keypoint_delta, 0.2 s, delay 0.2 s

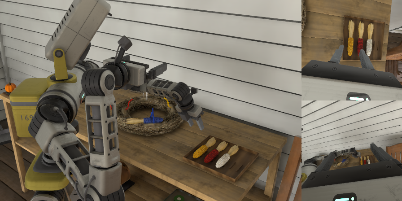R -19 282 866, 49 7 87, 87 4 -49, 110. L 201 700 1261, 39 89 24, 67 -9 -73, 50. Base. Camera 864, 0 42 91, 100 0 0

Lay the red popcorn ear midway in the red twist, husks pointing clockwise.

R500500500500500500500500500 L556559438491500538477489524 B500500500
